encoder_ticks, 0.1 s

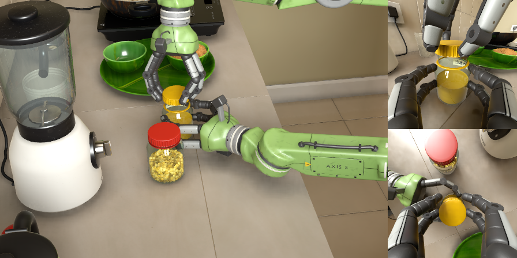R joints 2 68 19 16 55 -121 64, 738 -166 115, 9 23 -97, 92 -39 0, 36, tips 18 -26 147, 18 26 146, -18 33 147, -18 -33 147. L joints -22 18 37 29 96 -28 6, 728 -177 44, 69 -72 -10, -72 -69 0, 58, tips 19 37 146, 18 -37 146, -18 -37 146, -18 38 146. Torso joints 619. Camera 788 890 786, -7 -81 -58, -99 11 -3
2073,2818,2264,2234,2671,674,2781,36,18,-26,147,18,26,146,-18,33,147,-18,-33,147,1794,2255,2468,2381,3135,1733,2115,58,19,37,146,18,-37,146,-18,-37,146,-18,38,146,619

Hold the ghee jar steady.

2074,2814,2260,2238,2667,681,2775,36,18,-26,147,18,26,146,-18,-10,130,-18,9,130,1794,2255,2467,2381,3136,1732,2114,44,18,8,138,18,5,131,-18,7,130,-18,-6,131,619
